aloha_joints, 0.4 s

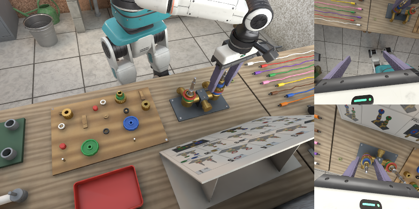R joints 98 3 -101 54 -77 86 -123, 567 -20 944, 0 0 -100, -12 -99 0, 56. L joints 144 50 -106 108 131 -104 59, 341 228 1179, 0 0 -100, 0 -100 0, 128. Torso joints 355. Base. Camera 771 -459 1429, -43 36 -83, 57 82 6
[2.518, 0.873, -1.850, 1.891, 2.284, -1.824, 1.026, 1.00, 1.710, 0.046, -1.766, 0.934, -1.346, 1.502, -2.151, 0.44, 0.355, 0.000, 0.000, 0.000]

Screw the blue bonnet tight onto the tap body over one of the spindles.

[2.518, 0.873, -1.850, 1.891, 2.284, -1.824, 1.026, 1.00, 1.708, 0.049, -1.761, 0.938, -1.352, 1.503, -2.247, 0.13, 0.355, 0.000, 0.000, 0.000]
